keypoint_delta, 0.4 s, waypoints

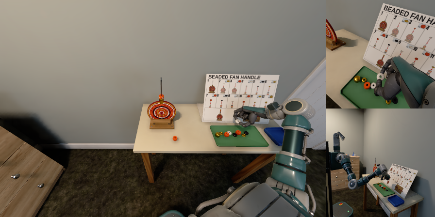R 398 459 395, -41 91 -8, -17 1 98, 9, tips 18 30 107, 18 63 108, 7 45 62, -10 43 56, -22 42 51. Base. Head -25 42. Camera 556, 0 67 74, 100 0 0

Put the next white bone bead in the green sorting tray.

R581554483499501509502501490t500504497i500495497m500499501r500500500l500500500 B500500500 E501500
